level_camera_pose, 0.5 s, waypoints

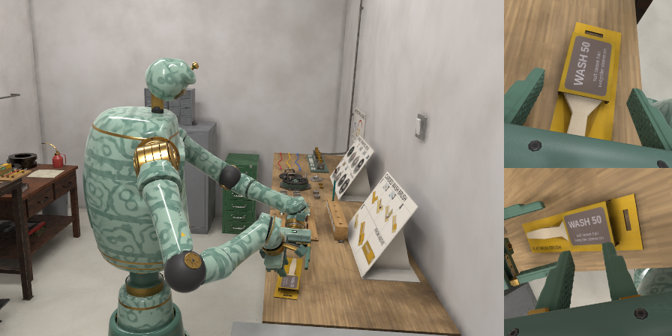R 116 635 1218, 29 81 52, -16 57 -80, 30. L 152 676 1323, -12 65 -75, -99 1 16, 85. Base. Camera 729, 1 26 97, 100 -3 0
R529659555529581552484557420030 L538669581488565425401501516085 B500500500

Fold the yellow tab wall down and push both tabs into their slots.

R527652545547569555486567427030 L542657604488564424401501516085
